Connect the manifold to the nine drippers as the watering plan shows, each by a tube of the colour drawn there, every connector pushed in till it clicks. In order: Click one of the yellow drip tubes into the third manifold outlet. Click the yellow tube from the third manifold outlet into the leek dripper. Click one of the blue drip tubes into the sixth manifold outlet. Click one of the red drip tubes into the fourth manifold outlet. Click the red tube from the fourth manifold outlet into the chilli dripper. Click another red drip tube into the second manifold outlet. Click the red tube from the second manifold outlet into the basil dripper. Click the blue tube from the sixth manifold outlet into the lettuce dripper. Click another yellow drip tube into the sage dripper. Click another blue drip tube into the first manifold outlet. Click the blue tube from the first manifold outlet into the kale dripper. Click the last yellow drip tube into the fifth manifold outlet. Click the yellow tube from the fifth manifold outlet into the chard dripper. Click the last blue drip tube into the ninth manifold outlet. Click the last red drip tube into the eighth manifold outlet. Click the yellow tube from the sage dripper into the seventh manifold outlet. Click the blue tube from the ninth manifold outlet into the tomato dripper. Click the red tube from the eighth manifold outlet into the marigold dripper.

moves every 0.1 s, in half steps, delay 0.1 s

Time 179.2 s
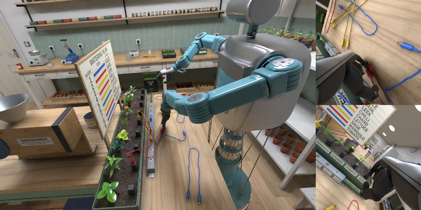C533 R499620512464593499407464497012t517528606i518566608m506544574e583558566 L498655423472581448502446416041t515492617i515415618m506457574e531580364

L526502491e501494482
L526500491
L526500489
L527500487
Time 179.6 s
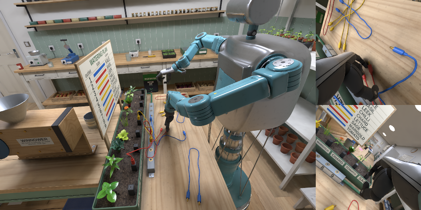C533 R499620512464593499407464497012t517528606i518566608m506544574e583558566 L504656421471581448502446416041t515492617i515415618m506457574e532580360

L526500489
L526500489
L526500489
L526500489
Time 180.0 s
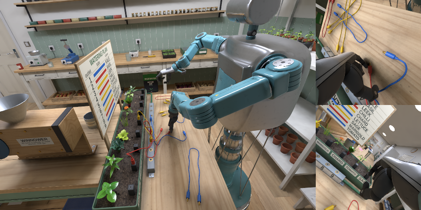C533 R499620512464593499407464497012t517528606i518566608m506544574e583558566 L510656418471581448502446416041t515492617i515415618m506457574e533580356

L526500489
L524500489
L516500493
hold
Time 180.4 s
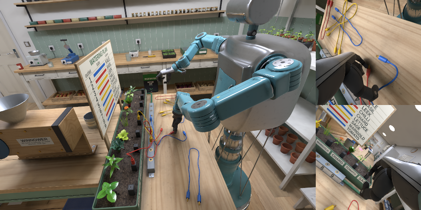C533 R499620512464593499407464497012t517528606i518566608m506544574e583558566 L514656416471581448502446416041t515492617i515415618m506457574e533581354

L498488502
L494472504
L496458502
L498456500
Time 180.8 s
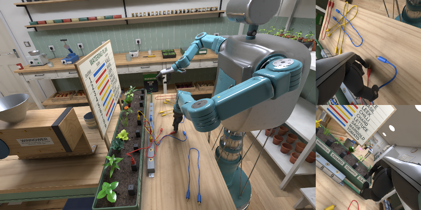C533 R499620512464593499407464497012t517528606i518566608m506544574e583558566 L515653416471581448502446416041t516492617i515415618m506457574e533579353

L500472500
L500490500
hold
hold
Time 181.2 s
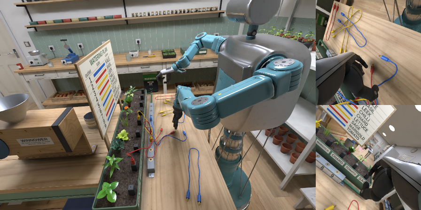C533 R499620512464593499407464497012t517528606i518566608m506544574e583558566 L514647416471581448502446416041t515492617i515415618m506457574e532576352

L470502503
L442502504
L430502503e493490518
L428502503e493490520
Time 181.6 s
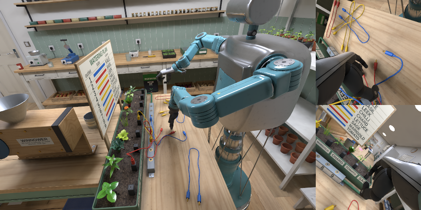C533 R499620512464593499407464497012t517528606i518566608m506544574e583558566 L507647417472581448502446416041t515492617i515415618m506457574e532576354

L428502503e493496524
L432506503e495502526
L450518502e497508524
L470530501
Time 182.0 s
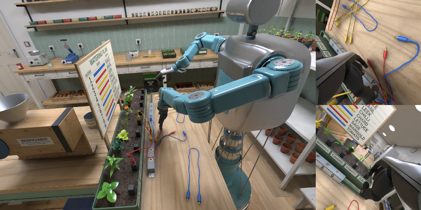C533 R499620512464593499407464497012t517528606i518566608m506544574e583558566 L492648417472581448502446416041t515492617i515415618m506457574e531575359

L486534499
L496530500
L500520500
L502510500
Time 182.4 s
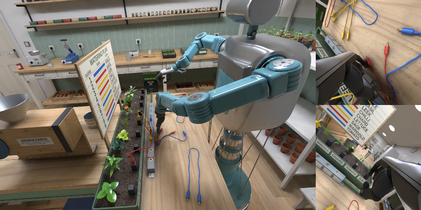C533 R499619512464593499407464497012t517528606i518566608m506544574e583558566 L489655418472581448502446416041t515492617i515415618m506457574e531578363

L512506498
L520502499
L524500499
L526500499
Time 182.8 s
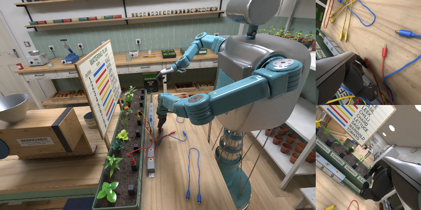C533 R499620512464593499407464497012t517528606i518566608m506544574e583558566 L492656417471581448502446416041t515492617i515415618m506457574e531579362

L526500497
L524500497
L524500497
L524500497
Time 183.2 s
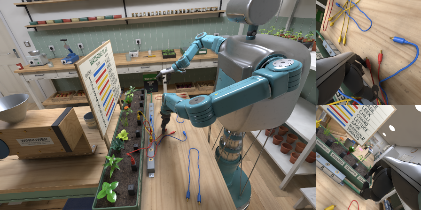C533 R499620512464593499407464497012t517528606i518566608m506544574e583558566 L497656417471581448502446416041t515492617i515415618m506457574e532579359

L514500499
L504498500
L498488500
L496472500
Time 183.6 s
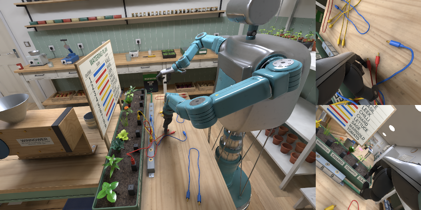C533 R499620512464593499407464497012t517528606i518566608m506544574e583558566 L500655417471581448502446416041t515492617i515415618m506457574e532580357

L496458500
L498452500
L498468500e496476496
hold
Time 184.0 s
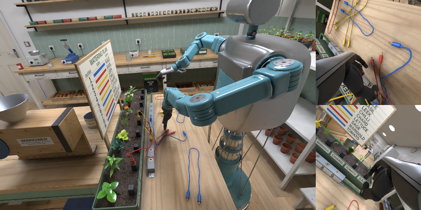C533 R499619512464593499407464497012t517528606i518566608m506544574e583558566 L499647417471581448502446416041t515492617i515415618m506457574e531576356

L500498500
hold
Lt500498497i500503496
L502494506502498500500t501492490i501508490
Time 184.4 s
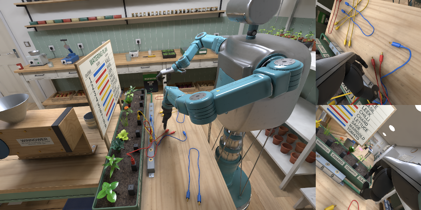C533 R499620512464593499407464497012t517528606i518566608m506544574e583558566 L499646416471581448502446416040t515491617i515415618m506457574e531574356

L504490510506492498500t501488490i501511491
L504496512512478498500t501489493i501510494
L502508508520462499500t501491498i501509499
L500514506526450497500t501492500i501505500
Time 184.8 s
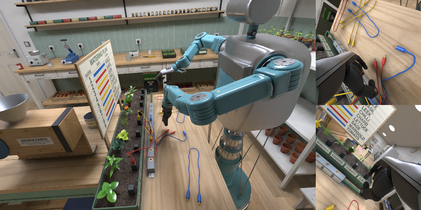C533 R499620512464593499407464497012t517528606i518566608m506544574e583558566 L500646419478584451511452413021t516479607i517428608m506457574e531574356

L498514504530444497500t501494500i501505500
L498514502532442497500t499502499i500502499
L500514500532442497500t500497497i501509496m500500498
L500516500532440497500t500501500i500502500m500500501e523530469
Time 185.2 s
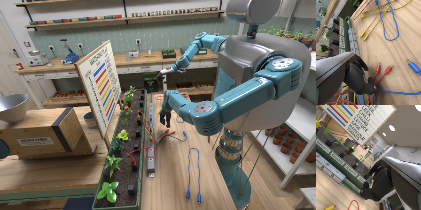C533 R499620512464593499407464497012t517528606i518566608m506544574e583558566 L501649420498594466546470416014t517474606i517433607m506457574e535581350

L500518498530442497500t501498500m500500501
L500516498528448497500t500497500i500503500m500500501
L500516498524454497500t501489496i502510495m500500497
L500518500518466499500t500500501i500499501m500499500
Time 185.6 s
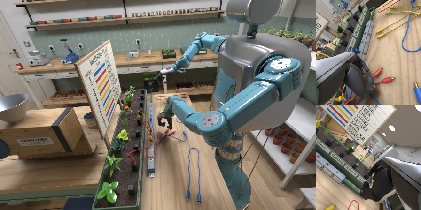C533 R499620512464593499407464497012t517528606i518566608m506544574e583558566 L501653420510599489576485437008t517470605i518438607m506457574e540588344

L500518500510480498500i499495502m500500501
L502512500504492500500m500500502
L500504500502498500500
L500500500
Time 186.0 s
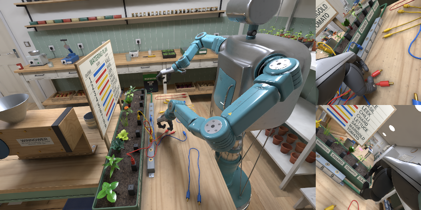C533 R499620512464593499407464497012t517528606i518566608m506544574e583558566 L501656421512599497584488447010t517471607i518436607m506457574e543592342

hold
hold
L500506502
L502514504498498500500
L502524504
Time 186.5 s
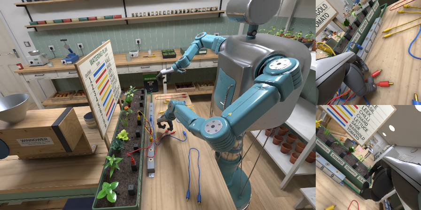C533 R499620512464593499407464497012t517528606i518566608m506544574e583558566 L501656421512599497584488447010t517471607i518435607m506457574e544593342

L502530504500498500500
L502528502500498500500
L500520500
L500510500
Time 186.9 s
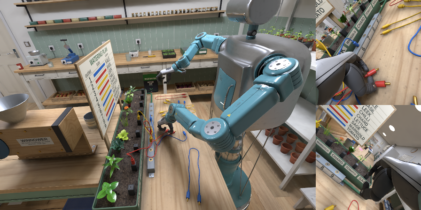C533 R499620512464593499407464497012t517528606i518566608m506544574e583558566 L502662422512599497585488449010t517471607i518435607m506457574e544596344

Lt500497500i500502501
L500502500t500495500i500505501
hold
Li501506500
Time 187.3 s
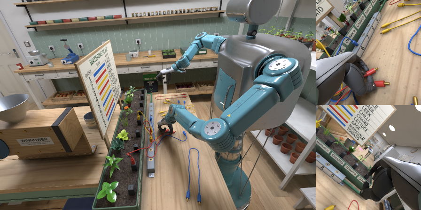C533 R499620512464593499407464497012t517528606i518566608m506544574e583558566 L501663422512599497585488449005t517468607i518438609m506457574e545596345

L502500502i501506499
Lt500502499i500502499
L500500500t501495496i501507495m500500498
Lt502486492i503512492m500500497
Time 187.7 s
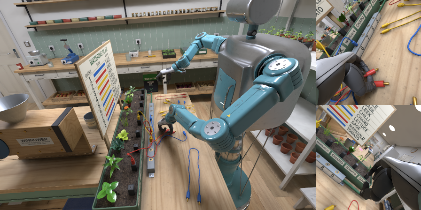C533 R499620512464593499407464497012t517528606i518566608m506544574e583558566 L502663422512599497585488449004t517468607i518442608m506457574e545596345

Lt502481490i503516490m500500497
Lt502483491m500500497
Lt503483491i499517490m500500497
Lt504483491m500500497
